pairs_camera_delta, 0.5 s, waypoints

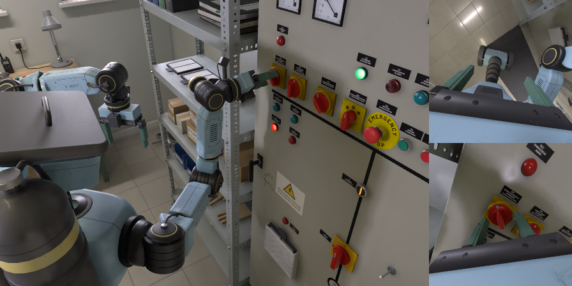R 166 -198 1008, 86 -32 39, 33 -23 -91, 55. L -268 -5 1005, 4 82 57, 96 12 -25, 110. Camera 1827, -4 -82 -57

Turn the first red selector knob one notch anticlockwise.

R: position x=-31 y=+11 z=-14 | L: position x=+0 y=+0 z=+0
